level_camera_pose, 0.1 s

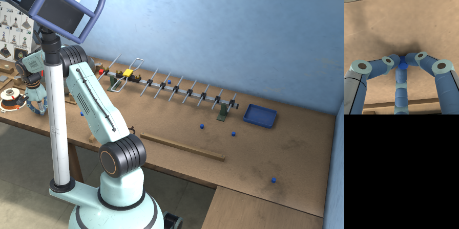R -590 1177 1300, -1 100 0, -51 0 86, 10, tips 0 -11 146, 13 7 147, -12 6 146. Base. Camera 1915, 0 68 74, 100 0 0
R353794575499600500449500586010t500500500i500500500m500500500 B500500500

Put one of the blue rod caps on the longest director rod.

R353792575499600500449500586000t500510495i485492492m513493493
